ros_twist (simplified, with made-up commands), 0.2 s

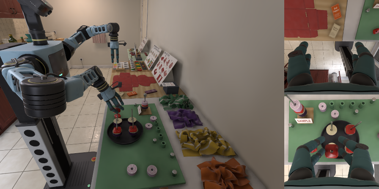R 426 -152 1019, 50 0 -87, -1 -100 0, 31, tips 19 -24 131, 19 24 131, -19 26 131, -19 -26 131. L 402 305 1170, 0 0 -100, 0 -100 0, 112, tips 19 66 131, 19 -66 131, -19 -66 131, -19 66 131. Base. Camera 455 -787 1444, 13 87 -48, 99 -14 2

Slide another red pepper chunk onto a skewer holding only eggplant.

right_twist: {linear: {x: 0.000, y: 0.000, z: -0.113}, angular: {x: 0.00, y: 0.00, z: 0.00}}
right_gripper: {position: 0.032}
right_thumb: {thumb_x: 0.000, thumb_y: 0.000, thumb_z: 0.000}
right_index: {index_x: 0.000, index_y: 0.000, index_z: 0.000}
right_middle: {middle_x: 0.000, middle_y: 0.000, middle_z: 0.000}
right_ring: {ring_x: 0.000, ring_y: 0.000, ring_z: 0.000}
left_twist: {linear: {x: 0.000, y: 0.000, z: 0.000}, angular: {x: 0.00, y: 0.00, z: 0.00}}
left_gripper: {position: 0.112}
left_thumb: {thumb_x: 0.000, thumb_y: 0.000, thumb_z: 0.000}
left_index: {index_x: 0.000, index_y: 0.000, index_z: 0.000}
left_middle: {middle_x: 0.000, middle_y: 0.000, middle_z: 0.000}
left_ring: {ring_x: 0.000, ring_y: 0.000, ring_z: 0.000}
cmd_vel: {linear: {x: 0.000, y: 0.000}, angular: {z: 0.00}}
